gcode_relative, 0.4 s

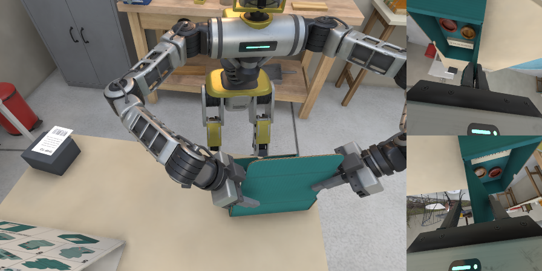R 521 -85 161, -7 71 -70, -100 -7 3, 62. L 518 81 163, -4 -71 -71, 100 -6 1, 7. Base. Camera 785 -211 681, -65 4 -76, 6 100 -1

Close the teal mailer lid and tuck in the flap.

T1 G91 G1 X-8.5 Y-25.4 Z2.5 A-0.2 B-1.1 C-2.1 S62.4
T2 G91 G1 X0.0 Y0.0 Z0.0 A0.0 B0.0 C0.0 S0.0
